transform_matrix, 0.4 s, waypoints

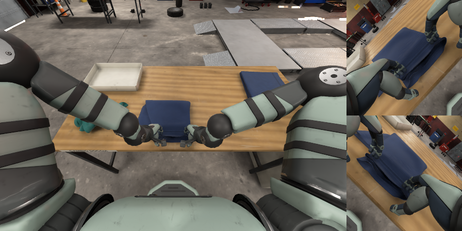R 363 -68 837, -13 20 -97, 99 9 -11, 53, tips 13 6 104, 17 72 106, 3 73 105, -10 73 102. L 364 67 841, -14 -18 -97, -99 12 12, 54, tips 12 -6 104, 18 -73 105, 3 -72 106, -11 -73 102. Base. Head 0 55. Camera 126 -1 1371, 57 0 -82, 0 -100 0
right matrix: -0.070 0.989 -0.128 0.363 0.976 0.094 0.199 -0.068 0.209 -0.111 -0.972 0.837; gripper: 0.053; thumb: 0.013 0.006 0.104; index: 0.017 0.072 0.106; middle: 0.003 0.073 0.105; ring: -0.010 0.073 0.102
left matrix: -0.094 -0.985 -0.145 0.364 -0.976 0.119 -0.180 0.067 0.195 0.124 -0.973 0.841; gripper: 0.054; thumb: 0.012 -0.006 0.104; index: 0.018 -0.073 0.105; middle: 0.003 -0.072 0.106; ring: -0.011 -0.073 0.102
base: 0.000 0.000 0.000
head: 0.001 0.959

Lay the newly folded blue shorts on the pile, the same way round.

right matrix: -0.057 0.983 -0.172 0.383 0.987 0.081 0.136 -0.068 0.148 -0.162 -0.976 0.872; gripper: 0.054; index: 0.017 0.073 0.105
left matrix: -0.394 -0.896 -0.206 0.387 -0.910 0.412 -0.050 0.087 0.130 0.168 -0.977 0.883; middle: 0.003 -0.073 0.106
head: 0.004 0.959
